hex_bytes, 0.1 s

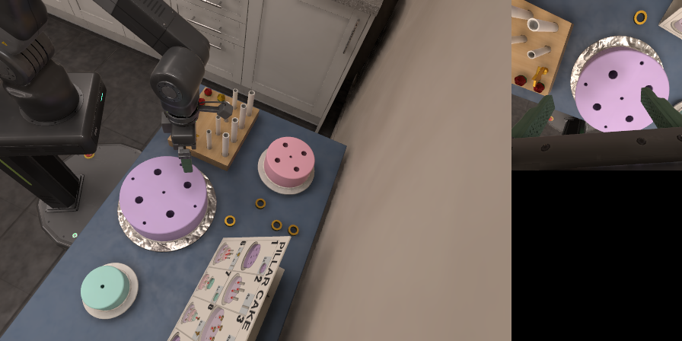R -95 636 396, 0 100 0, 9 0 -100, 110. Base. Camera 869, 9 88 47, 99 -11 0

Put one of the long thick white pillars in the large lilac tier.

8008008008008008000008AD90E800
